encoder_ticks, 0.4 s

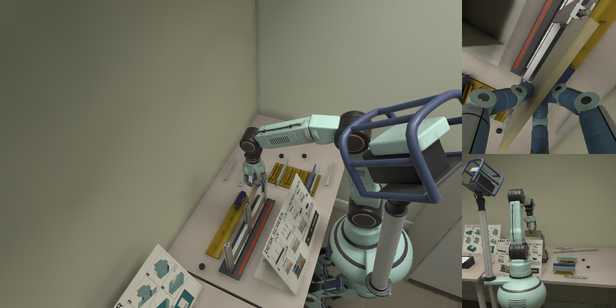R joints 5 3 104 1 66 5, 398 -35 275, -4 0 -100, 98 -18 -4, 3, tips 0 -14 146, 6 5 144, -6 5 144. Torso joints 224. Base. Camera 213 721 1266, 24 -65 -72, -96 -27 -8
2106,2077,3231,2056,2796,2106,3,0,-14,146,6,5,144,-6,5,144,224,0,0,2048

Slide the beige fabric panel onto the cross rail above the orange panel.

2105,2091,3239,2055,2782,2108,0,0,0,138,-8,-4,134,9,-5,134,224,0,0,2048
